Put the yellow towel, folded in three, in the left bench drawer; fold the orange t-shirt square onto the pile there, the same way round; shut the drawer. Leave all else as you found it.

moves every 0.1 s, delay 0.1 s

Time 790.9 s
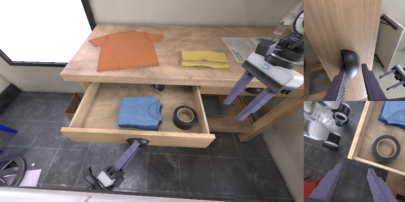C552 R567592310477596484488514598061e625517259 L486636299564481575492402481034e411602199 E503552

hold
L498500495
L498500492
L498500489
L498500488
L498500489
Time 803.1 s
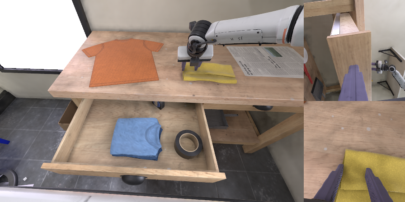C552 R548605384516586549599489488051e580519296 L418638255543491590496400492000e393570178 E503552

R501505500
hold
hold
R501502499500500500500
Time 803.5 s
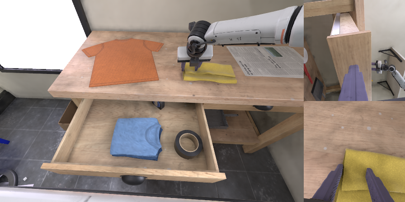C552 R548606384516586549599488489054e580520296 L418638255543491590496400492000e393570177 E503552

R501502499500500500490
R502502500
R502502500499500500490
R503502499
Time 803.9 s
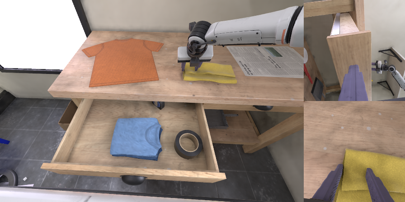C552 R548606384516586549599488489054e580519296 L418638255543491590496400492000e393570177 E503552

R504502499500500500490
R503502499500500500490
R502502499500500499490
R502502499
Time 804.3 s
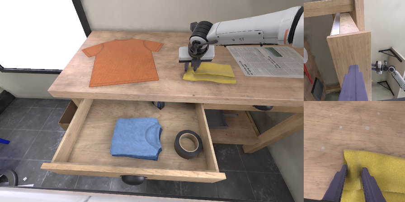C552 R550606384516586549599488489030e581519296 L418638255543491590496400492000e393570177 E503552

R502502499499500500493
R503502499
R502502500500500500495
R502502500500500500500
